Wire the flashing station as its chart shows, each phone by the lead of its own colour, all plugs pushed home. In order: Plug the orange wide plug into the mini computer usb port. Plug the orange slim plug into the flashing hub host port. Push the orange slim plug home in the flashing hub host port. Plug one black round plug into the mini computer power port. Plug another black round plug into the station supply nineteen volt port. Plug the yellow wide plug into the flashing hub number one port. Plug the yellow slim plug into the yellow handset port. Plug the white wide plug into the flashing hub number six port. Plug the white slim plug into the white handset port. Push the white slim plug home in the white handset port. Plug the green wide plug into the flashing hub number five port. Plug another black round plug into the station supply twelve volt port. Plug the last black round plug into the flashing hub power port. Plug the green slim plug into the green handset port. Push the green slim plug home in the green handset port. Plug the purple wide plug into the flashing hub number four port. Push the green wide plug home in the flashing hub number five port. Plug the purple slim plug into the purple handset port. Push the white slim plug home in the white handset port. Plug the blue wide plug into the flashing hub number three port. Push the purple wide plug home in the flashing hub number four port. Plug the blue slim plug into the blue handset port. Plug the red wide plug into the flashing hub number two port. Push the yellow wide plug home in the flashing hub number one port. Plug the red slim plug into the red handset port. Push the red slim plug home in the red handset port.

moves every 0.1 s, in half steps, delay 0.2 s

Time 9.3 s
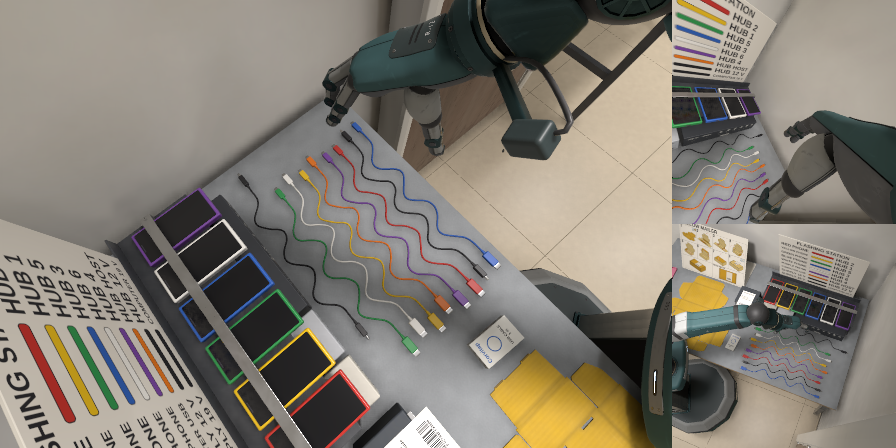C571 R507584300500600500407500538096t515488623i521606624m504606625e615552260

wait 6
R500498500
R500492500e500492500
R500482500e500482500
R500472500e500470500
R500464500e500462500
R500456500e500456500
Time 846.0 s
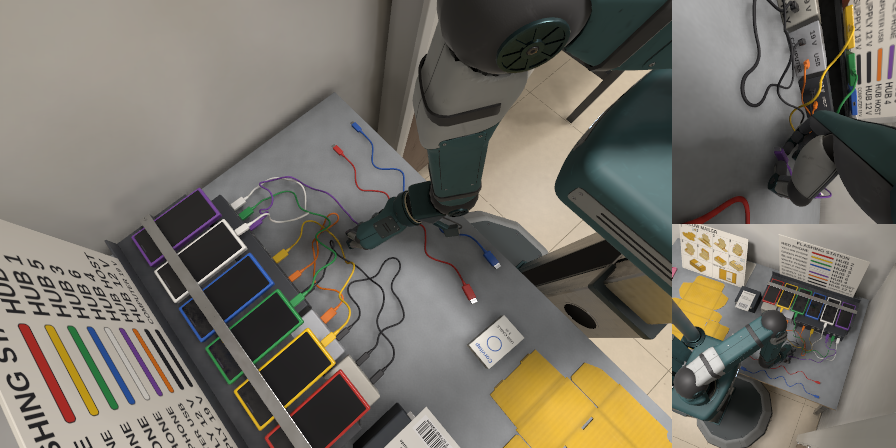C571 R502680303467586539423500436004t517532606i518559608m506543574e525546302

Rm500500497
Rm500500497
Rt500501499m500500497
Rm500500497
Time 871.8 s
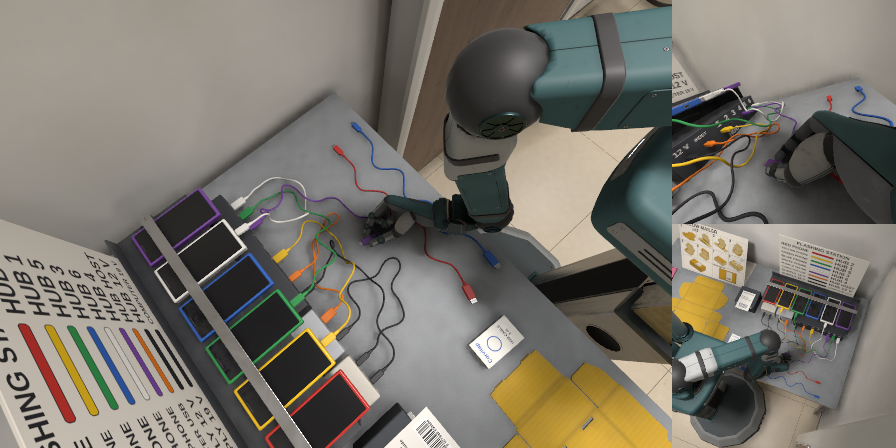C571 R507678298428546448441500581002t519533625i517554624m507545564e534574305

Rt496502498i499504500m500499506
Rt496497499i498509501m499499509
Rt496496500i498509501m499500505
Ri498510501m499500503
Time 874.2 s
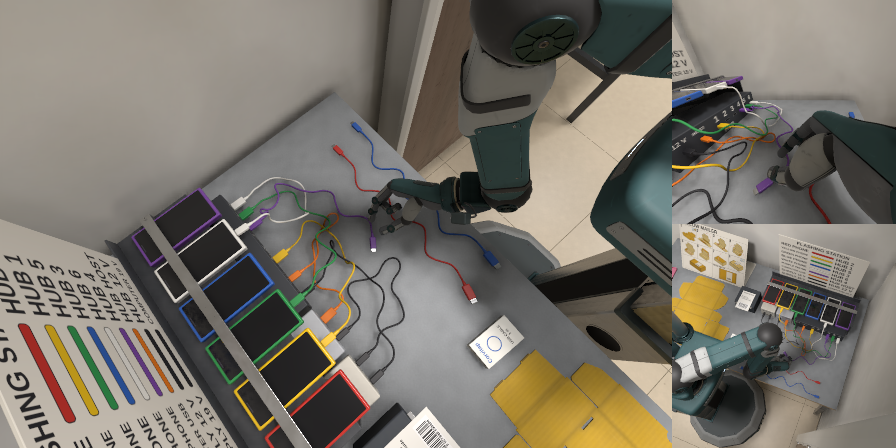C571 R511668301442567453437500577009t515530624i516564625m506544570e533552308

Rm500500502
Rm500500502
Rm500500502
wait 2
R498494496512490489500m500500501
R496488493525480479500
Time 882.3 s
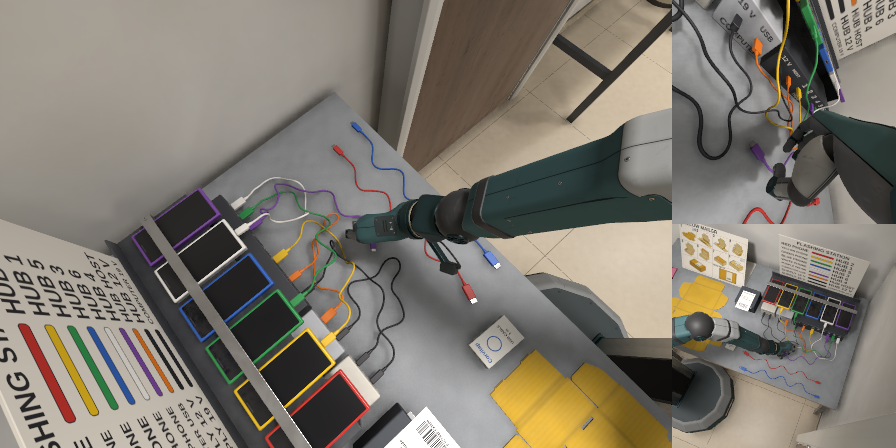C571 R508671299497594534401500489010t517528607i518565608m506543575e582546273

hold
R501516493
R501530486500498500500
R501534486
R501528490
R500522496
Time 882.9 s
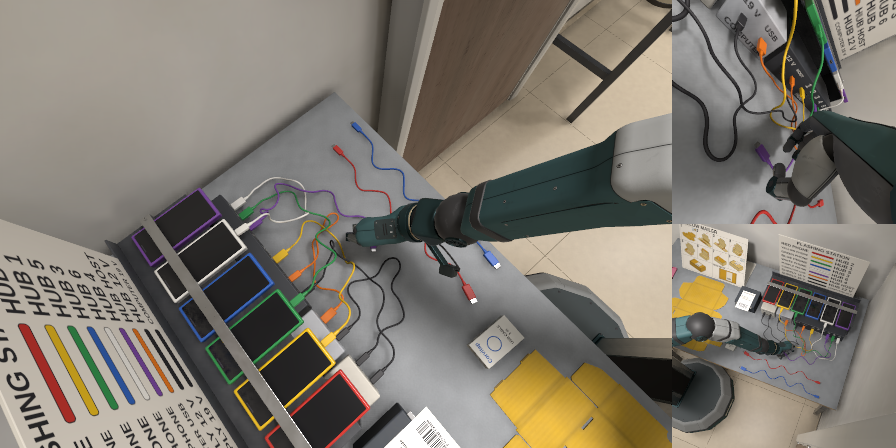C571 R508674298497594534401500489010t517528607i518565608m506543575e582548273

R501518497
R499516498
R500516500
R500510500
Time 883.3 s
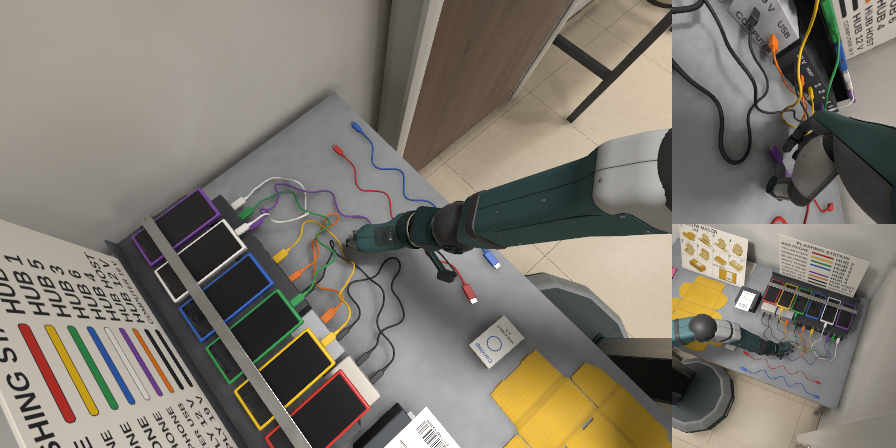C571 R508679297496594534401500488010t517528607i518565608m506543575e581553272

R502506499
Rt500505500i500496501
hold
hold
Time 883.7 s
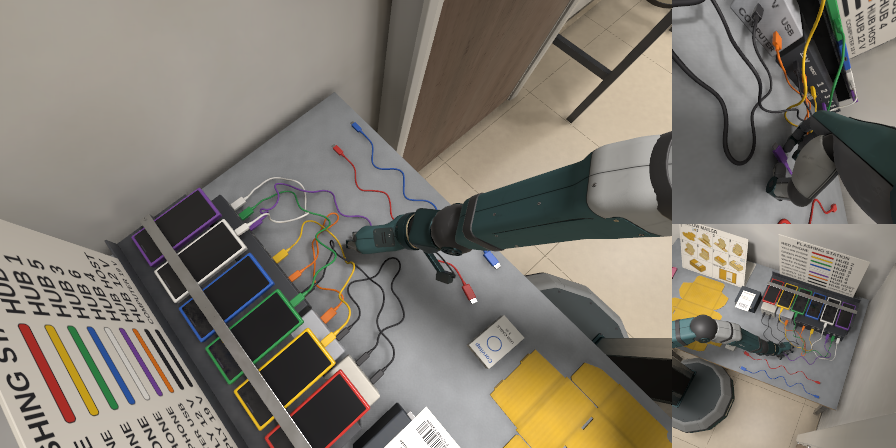C571 R508681297496594534401500488010t517529607i518565607m506543575e581554272

Ri501495500
Rt500502500
Ri500495500
Rt500497500i500495501
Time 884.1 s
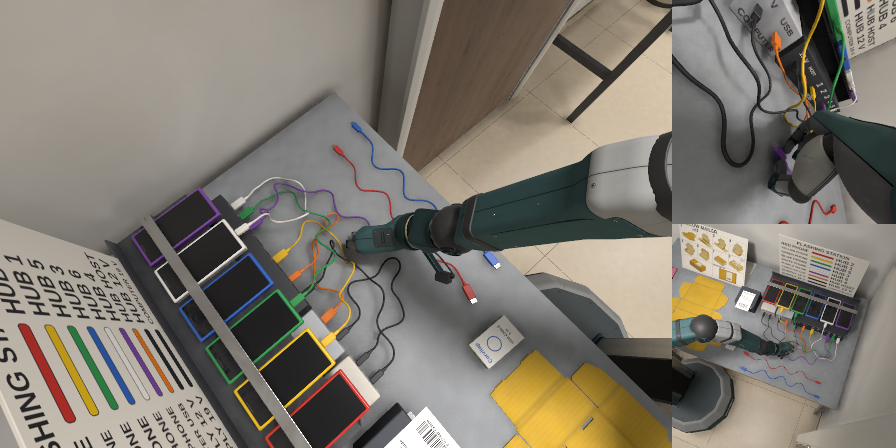C571 R507681296496594534401500489004t517533607i518562608m506543574e581554272

Rt501498499i500499500
Rt501501499i501498499m500500498
Rt501504498i501497498m500500497
hold
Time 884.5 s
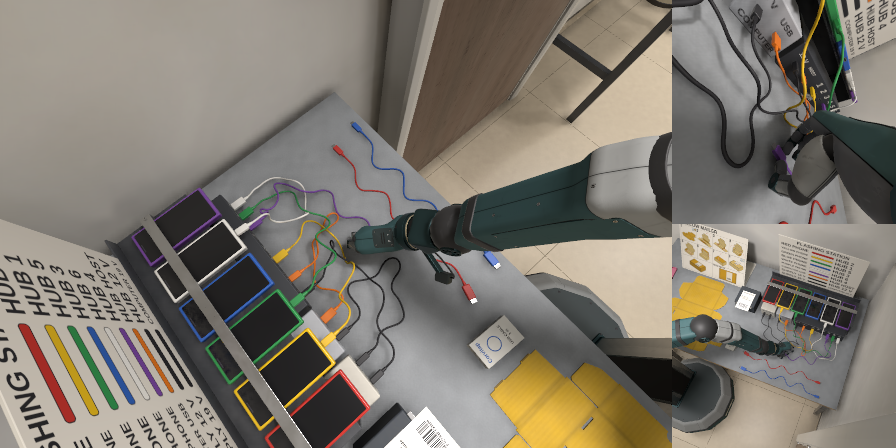C571 R507681296496594534401500488004t517532606i518559608m506543575e581554272

Rt500502499m500500497
Rm500500497
Rt500501500m500500497
Rm500500497
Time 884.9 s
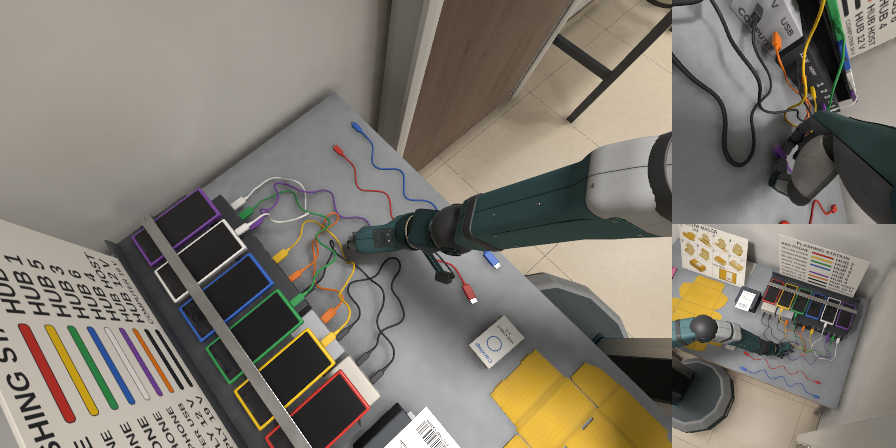C571 R507681296496594534401500489002t518534605i519559607m506543571e581555272

R504504500499502498500m500500497
R501504502486516499500
R498502505472532499500m500501498
R495502507466542500500i500498500
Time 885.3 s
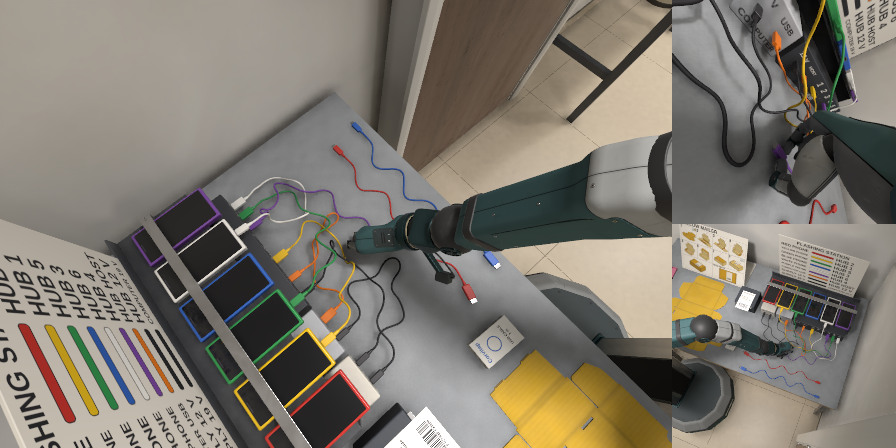C571 R507681296496594533401500489002t518534606i519559607m506544568e581554272

R493502508465546503500
R493502508466546505500
R493502508468546508500
R495502507469546510500m500500501
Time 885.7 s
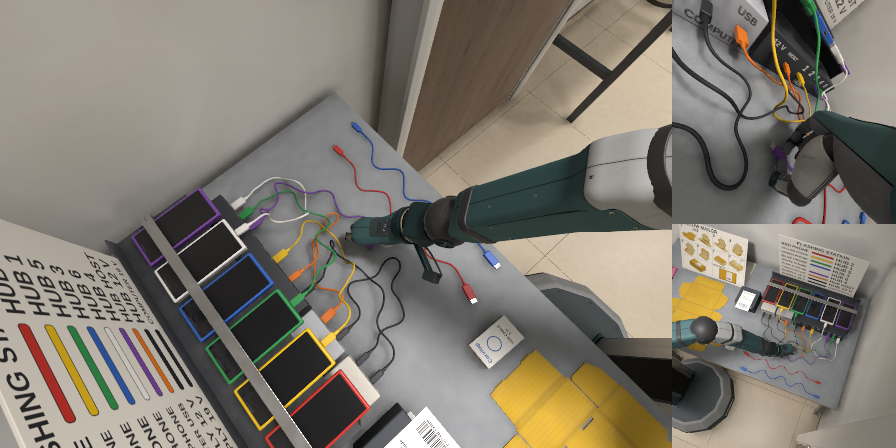C571 R507681296502599513401500515002t518534606i519558607m506544566e581555274

R493502508469546515500
R494502510470546516500
R494502510472544520500i500499500
R496502509473542522500
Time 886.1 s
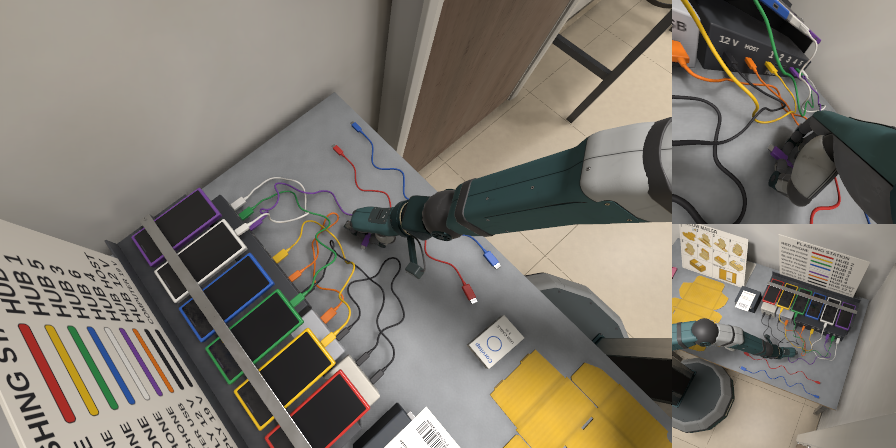C571 R505681297495599490412500547002t518534606i519558607m506544566e582557275

R497502511472542524500t500502499i500498499
R499504510472542529500i500497499
R499504510474540532500
R499504510476536536500
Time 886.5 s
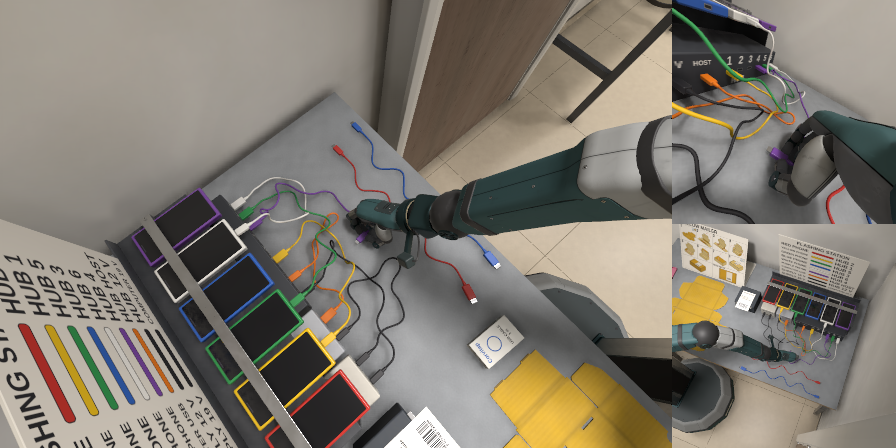C571 R503681298475594476430500572002t518534606i518558607m506544567e582558277

R499506510476532539500
R500506509477530542500
R502506508477528545500
R502508508479524548500
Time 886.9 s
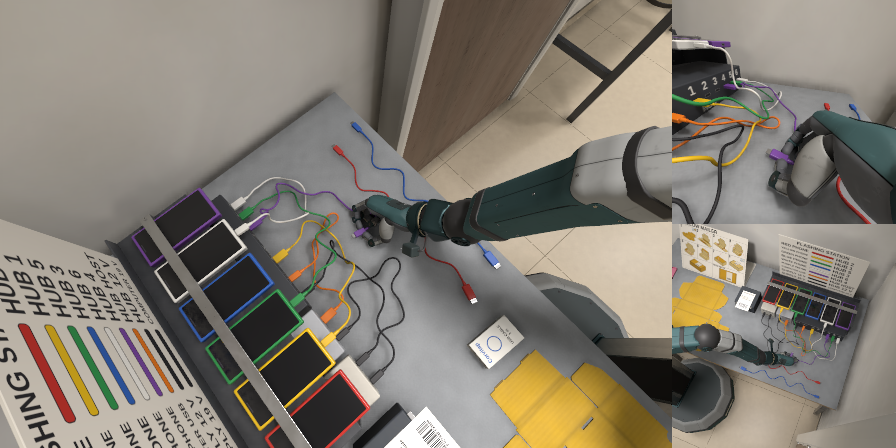C571 R502681300446579470451500587002t518534606i518558607m506544567e582563278

R502508508482518546500
R503510505489512529500
R504512503493504513500
hold
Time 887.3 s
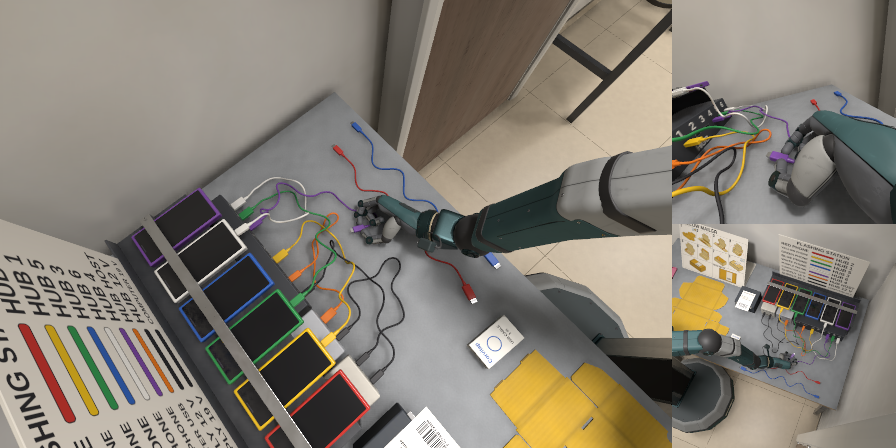C571 R500680302420552472466499594002t518534606i518558607m506544565e584573278

hold
Rt500505498i501496498
Rt501511495i502491495
Rt501517491i503485491m501501501
Rt502519489i504483489m501501500
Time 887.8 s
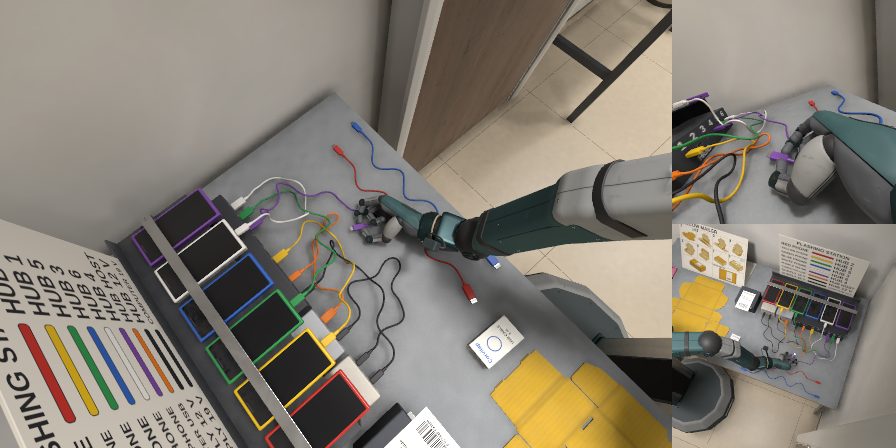C571 R500679302416547473468498595001t518534606i518558607m506543565e584576278

Ri503483489m501502499
Rt502519489
R505510497
R505492497m501501500
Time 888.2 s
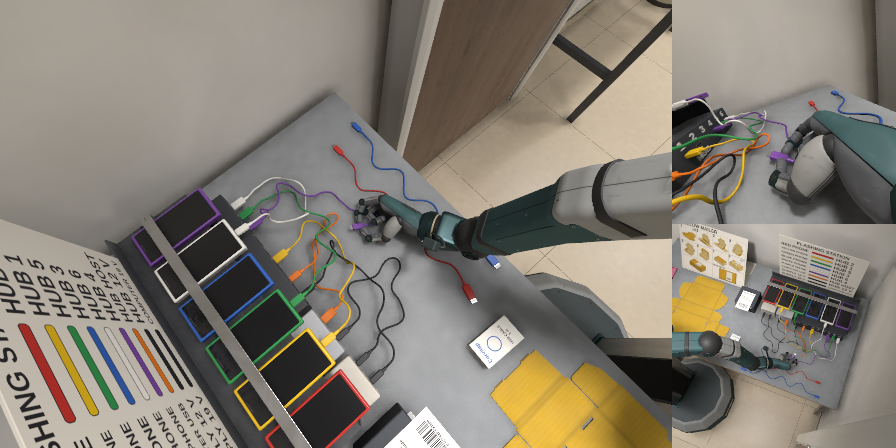C571 R500679302416547473468498595001t518535606i518558608m506543563e584576278

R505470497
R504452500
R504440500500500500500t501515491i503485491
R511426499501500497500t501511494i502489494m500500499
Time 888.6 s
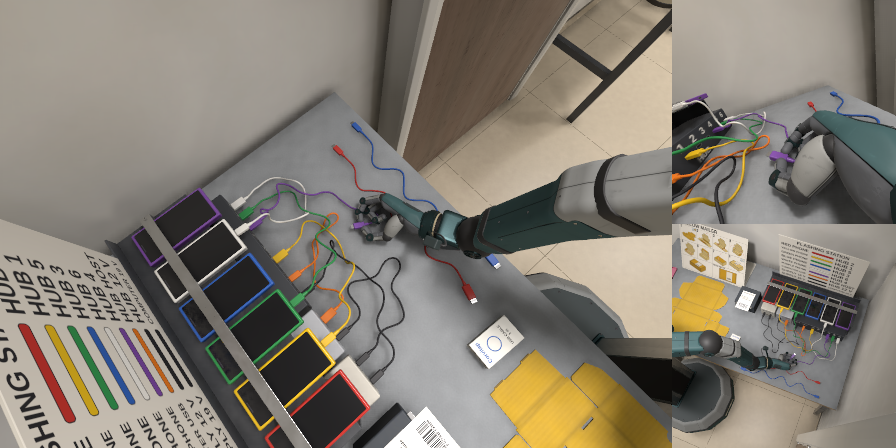C571 R501678302416548472468499595001t519535606i519558608m506545563e584572279

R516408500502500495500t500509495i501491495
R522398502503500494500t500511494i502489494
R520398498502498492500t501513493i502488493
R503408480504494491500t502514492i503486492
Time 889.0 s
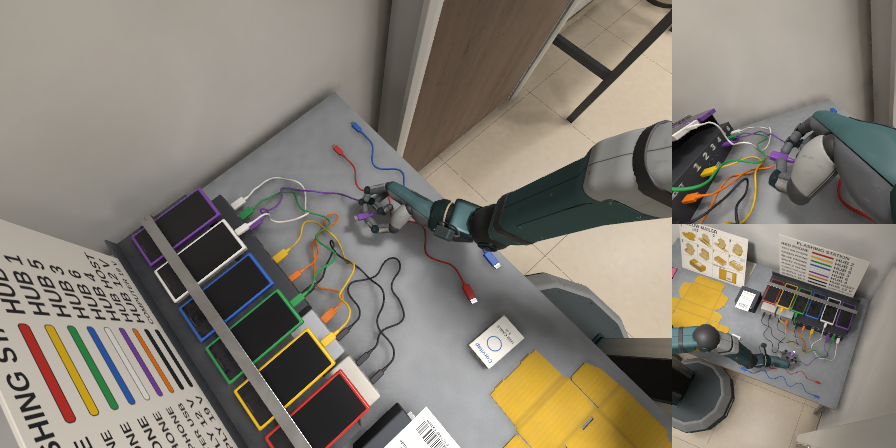C571 R503662303417549473469500595001t518535606i519558608m507545562e583556279

R478424460504488491500t502516491i503485491m500500501
R453452439504484491500
R436478425504482491500t502511494i502489494m500501500
R433496416506478490500t501510495i502491495m500500499
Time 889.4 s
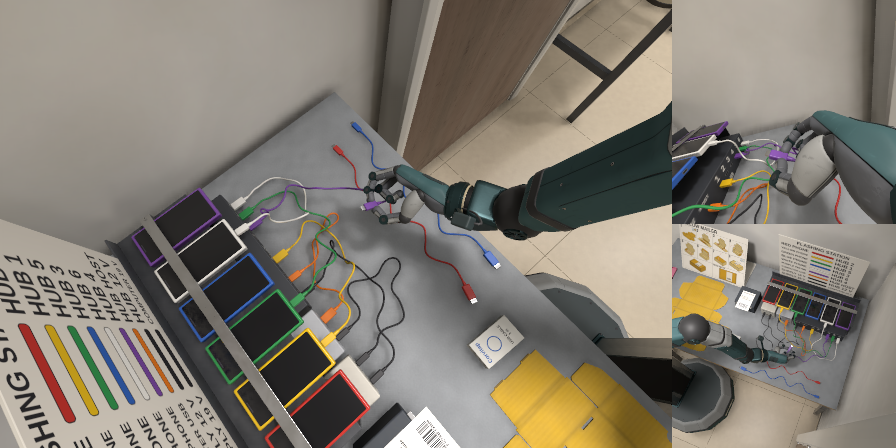C571 R504644299421554471465499594001t518535606i519558608m507545562e586536277

R438500413508476489500t502512494i502489494
R445498409510476485500t502514493i501487492
R454498411509476484500t502515491i502486491m500500501
R470498441508484489500t502517490i503484490
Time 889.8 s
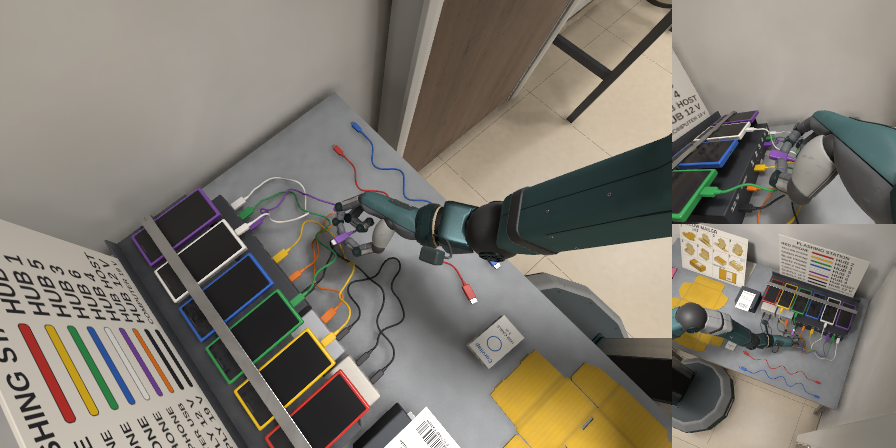C571 R492642283430561463452498588001t518535606i520558608m507545562e584535268

Rt503519488i504483488
R501500497
Rt502515491i502486491
Rt501511494i502489494m500500499
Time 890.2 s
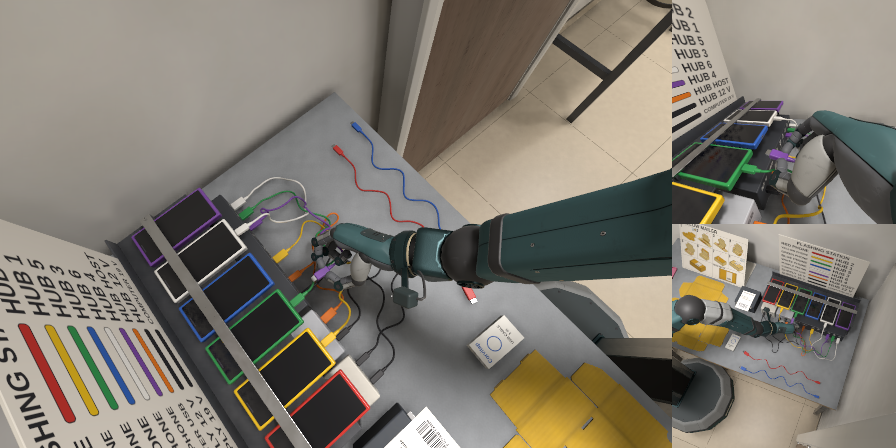C571 R485642271440568459442498582001t518536606i519558608m507545563e582535262

Rt501508496i501491495
hold
B504500500
B514500500
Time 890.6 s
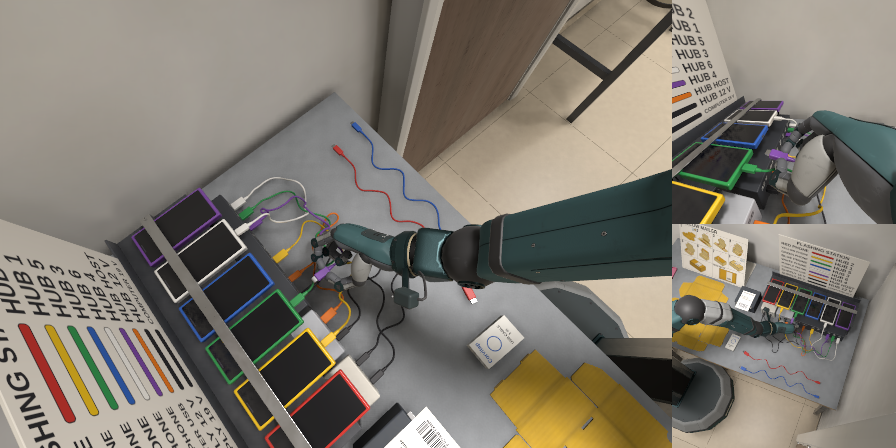C571 R486642271439568459442498582001t518535606i519558608m507545562e582534262

B528500500
B541500500
B552500500
B560500500
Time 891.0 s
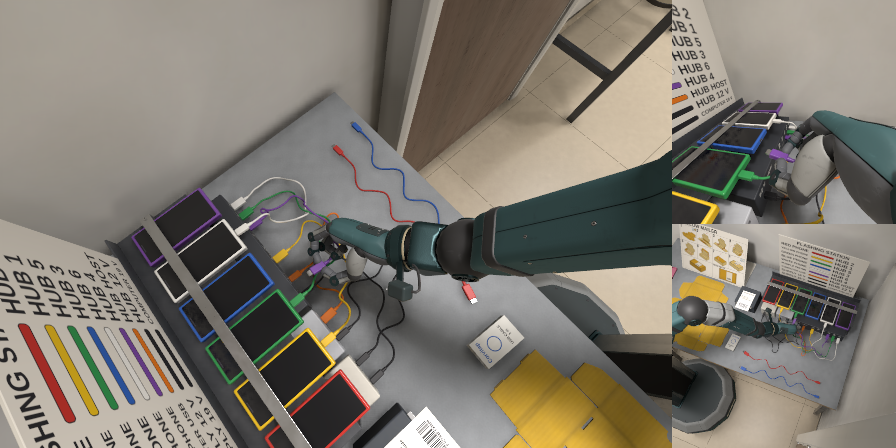C571 R483641275439568459442498582001t518535606i518558608m507545562e579534266

B566500500
B567500500
B566500500
B561500500
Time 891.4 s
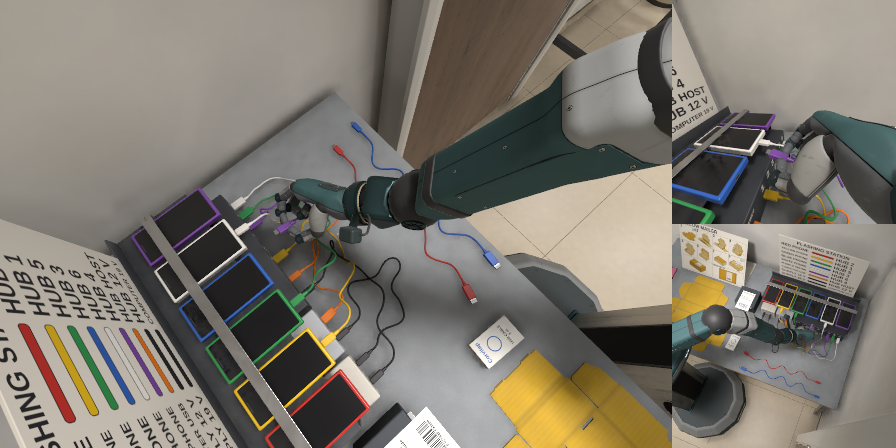C571 R470642290439568459442498582001t518535606i518558608m507545562e564534284

B554500501
B544500501
B532500500
B519500500
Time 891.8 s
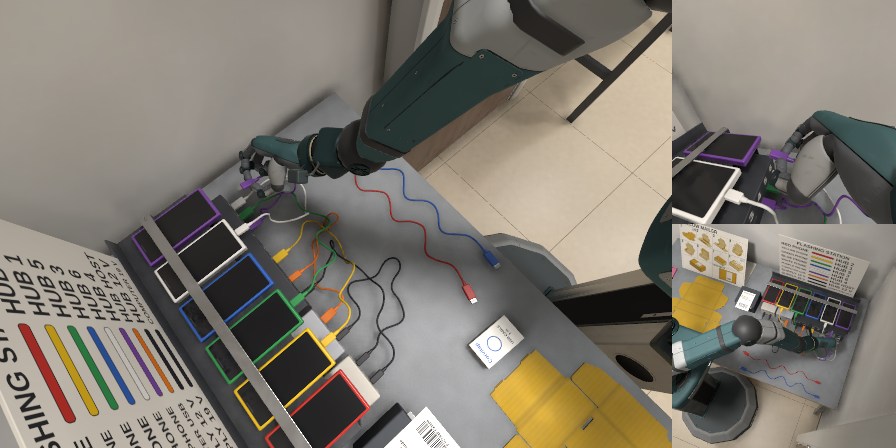C571 R451642312440568458442498582001t518535606i518558608m507545562e547534303

hold
hold
hold
hold
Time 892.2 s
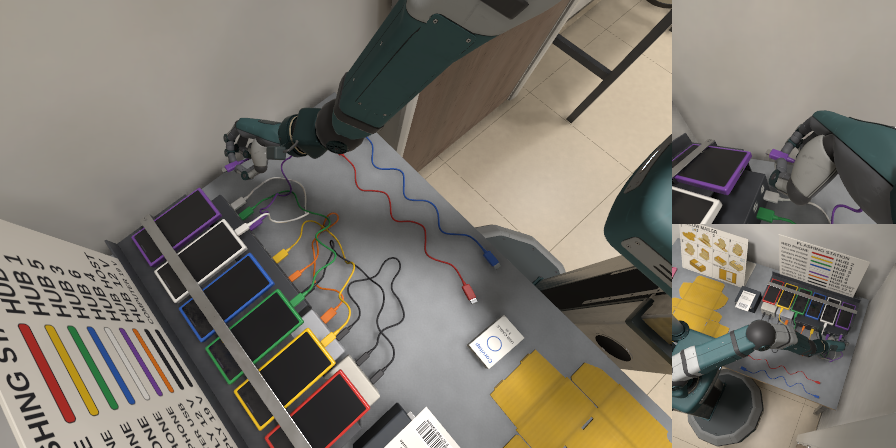C571 R445642319440568458442498581001t518535606i518558608m507545562e541534310

hold
R486524483501496497500
R473544467501494497500
R471544468501494497500
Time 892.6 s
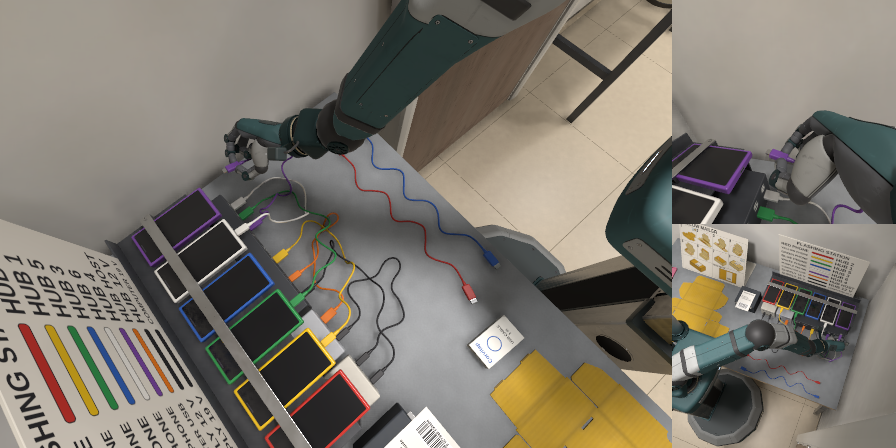C571 R445642319440568458442498581001t518535606i518558608m507545562e542534310

R478526480500496500500t501511494i502490494m500500501
R483516486t501513493i502488493
R485514485500498500500t501509495i502492495
R490510490t501509496
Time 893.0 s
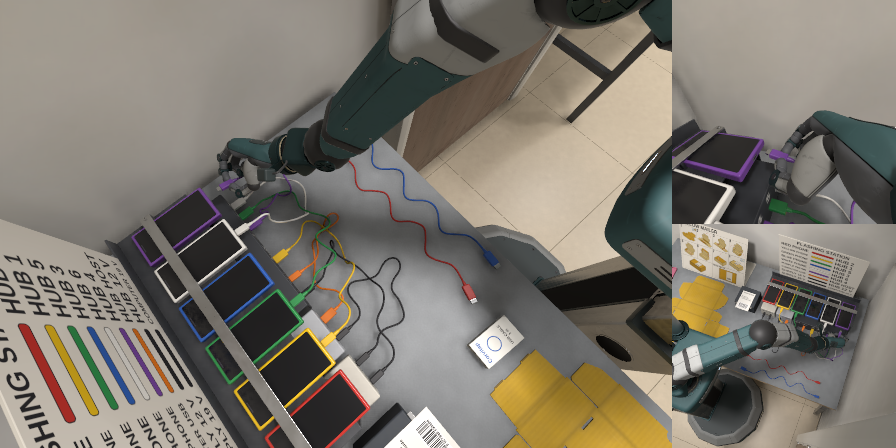C571 R440649313442569456439499579001t518535606i518558608m507545562e539543307

hold
hold
hold
hold
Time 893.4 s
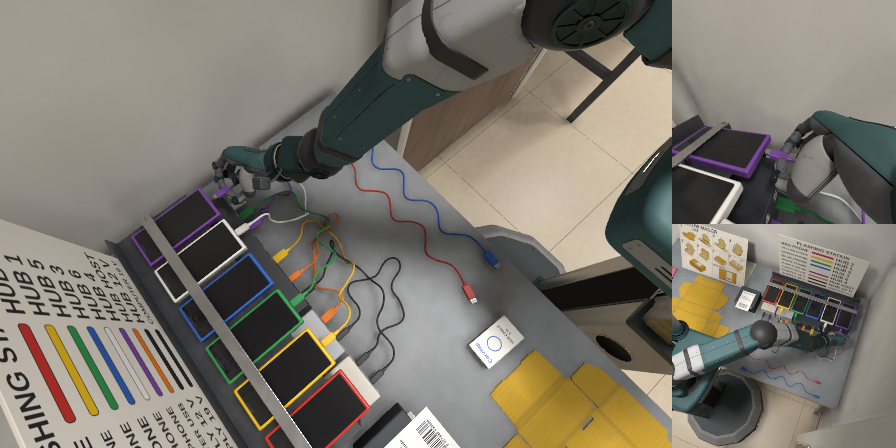C571 R438652311443569456438499578001t518535606i519558608m507545563e538546306

hold
hold
R497502499502498499500
R496508500504496498500
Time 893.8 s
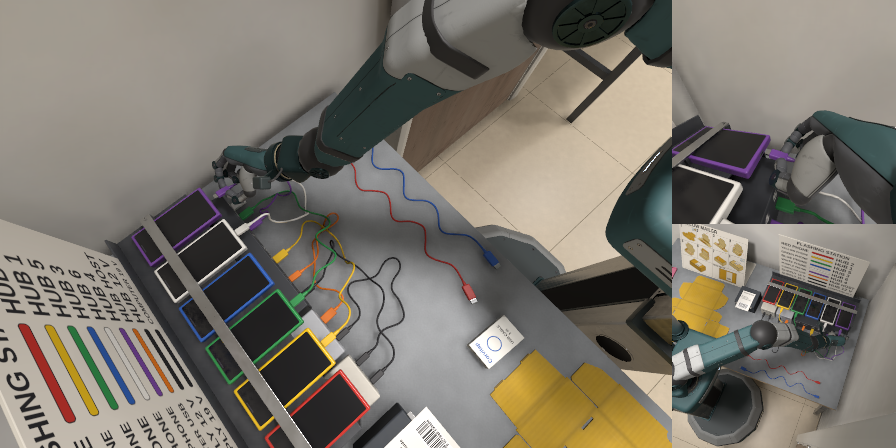C571 R438651311443569456438499578001t518535606i519558608m507545563e538546306

R493510499505496497500
R494510501505496497500
R495506498
R495504498
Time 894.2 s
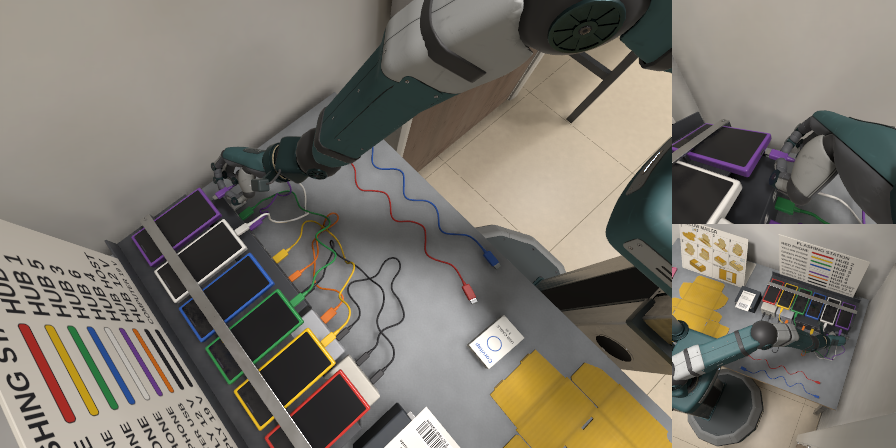C571 R437653311444571456437498577001t518535606i519558608m507545563e538547306

R496500497
hold
R500498500
hold
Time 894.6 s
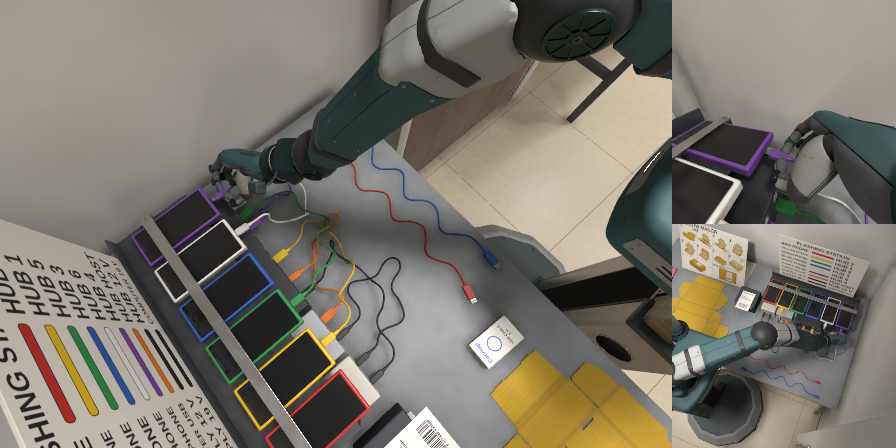C571 R436654311446572457436498576001t518535606i519558608m507545563e538549306

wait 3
R501500497496502502500
R500502496490506503500
R498502496
R496500497
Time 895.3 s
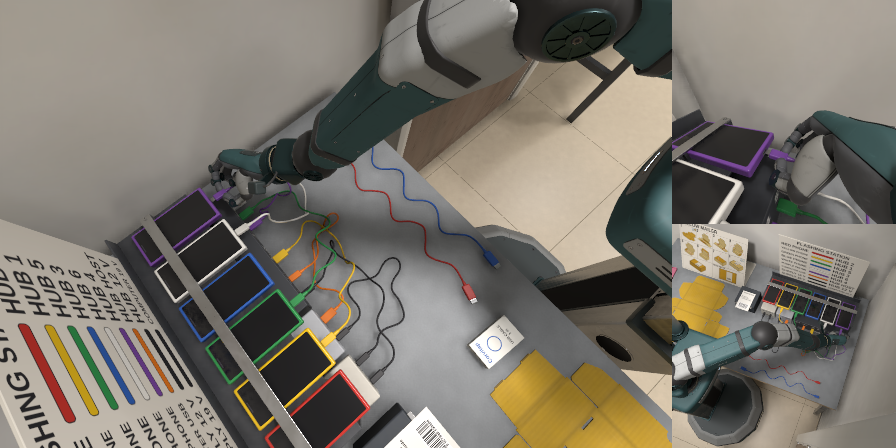C571 R436654310445571456436498577001t518535606i519558608m507545563e538549306

hold
R496500497t502511494i501490494
R495500496t503513493i502488493
Rt503514492i502487492
